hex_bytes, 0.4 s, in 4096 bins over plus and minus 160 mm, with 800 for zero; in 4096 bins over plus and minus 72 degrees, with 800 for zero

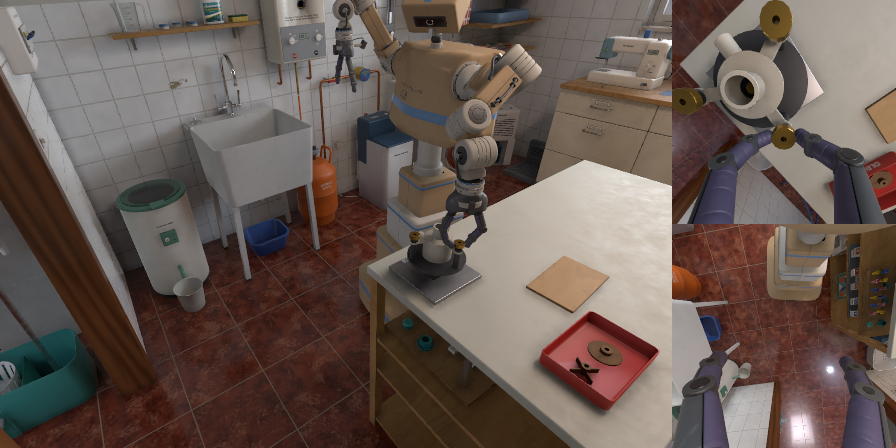R 20 314 1408, 0 100 0, 39 0 -92, 126, tips 0 -74 146, 0 74 147. L 280 554 741, -1 100 0, 100 1 0, 21, tips 0 19 146, 0 -19 146. Base. Camera 702, -3 55 84, 100 5 0

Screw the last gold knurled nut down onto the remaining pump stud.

8008008008008008000008008008008008008008088038047FC7F9D61F3F800800800800800800800800800
